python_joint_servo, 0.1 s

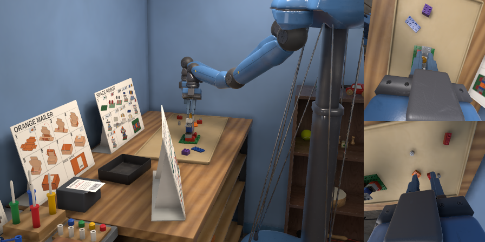R joints 26 35 73 0 -108 -24, 579 -455 145, 0 0 -100, -2 -100 0, 30. L joints -46 50 46 -20 -113 129, 515 -132 166, 1 44 -90, 100 -3 0, 14. Torso joints 736. Base. Camera 251 1839 706, 15 -95 -28, -99 -16 0
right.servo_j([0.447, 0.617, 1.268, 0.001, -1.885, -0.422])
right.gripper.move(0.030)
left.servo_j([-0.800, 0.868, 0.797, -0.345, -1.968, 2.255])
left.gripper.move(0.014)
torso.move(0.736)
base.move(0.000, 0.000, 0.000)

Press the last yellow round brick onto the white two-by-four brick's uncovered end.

left.servo_j([-0.803, 0.874, 0.780, -0.343, -1.958, 2.262])
left.gripper.move(0.000)
